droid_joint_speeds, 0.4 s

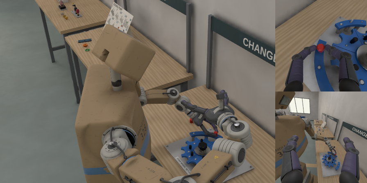R joints 107 56 -95 108 4 55 -167, 321 -86 638, -29 95 -7, 96 29 2, 126, tips 0 -74 146, 0 74 147. L joints 2 28 9 73 -46 -15 107, 463 383 78, 70 -32 -64, -41 -91 0, 21, tips 0 18 146, 0 -20 147. Torso joints 734. Base. Camera 144 -1128 1365, -4 84 -55, 100 0 -7

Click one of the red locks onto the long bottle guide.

[0.00, 0.00, 0.00, 0.00, 0.00, 0.00, 0.00, 0.00, 0.000, 0.000, 0.000, 0.000, 0.000, 0.000, 0.00, 0.00, 0.00, -0.02, 0.00, 0.01, -0.01, 0.98, 0.000, -0.024, -0.008, 0.000, 0.036, -0.013, 0.000, 0.000, 0.000, 0.000]
